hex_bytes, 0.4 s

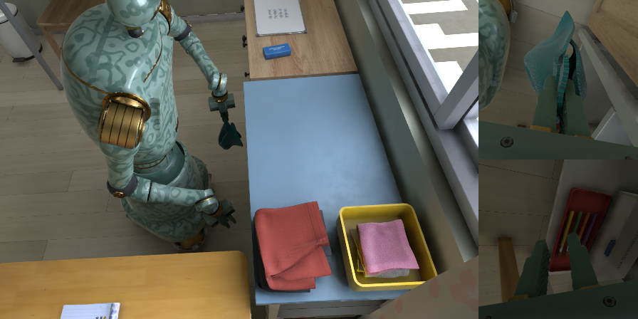R -113 1250 516, 37 93 -4, 82 -31 48, 21. L -135 1143 982, 7 99 -9, 99 -6 12, 5. Base. Camera 1695, -5 83 55, 100 6 0

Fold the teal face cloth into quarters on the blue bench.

7FE8067FB80C8067FFCF78007FB7FC800800800F8A5F77B88B7
